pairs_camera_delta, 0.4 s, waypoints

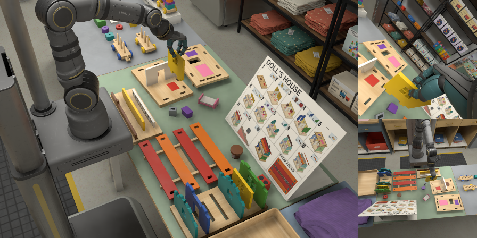R -8 -236 1444, -1 71 70, 87 -34 35, 5, tips 13 29 105, 20 46 106, 5 47 105. Base. Camera 1103, 0 -71 -70

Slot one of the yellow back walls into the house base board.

position x=-35 y=-133 z=+105 rotation rx=+0.8 ry=-0.9 rz=-0.3 grip=-5 thumb thumb_x=+1 thumb_y=+7 thumb_z=-3 index index_x=-1 index_y=-4 index_z=-1 middle middle_x=+0 middle_y=-3 middle_z=-1 | base forward=+0 left=+0 turn_left=+0.0
